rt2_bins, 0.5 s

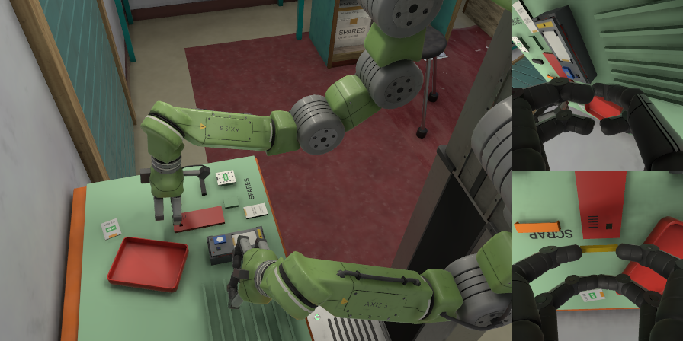R 542 -169 882, 17 1 -99, -4 100 1, 33, tips 19 -22 131, 18 26 131, -18 5 130, -18 -6 130. L 404 27 907, 29 -59 -75, 29 81 -52, 0, tips 1 0 147, 18 -11 108, -18 -11 109, -18 11 109. Base. Camera 434 463 1664, -11 -67 -73, -98 18 -2

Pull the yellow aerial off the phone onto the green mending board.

0 147 118 109 129 131 128 220 128 128 128 128 130 129 128 128 128 128 129 127 128 129 128 128 119 130 255 128 128 128 128 128 128 128 128 128 128 128 128 128 128 128
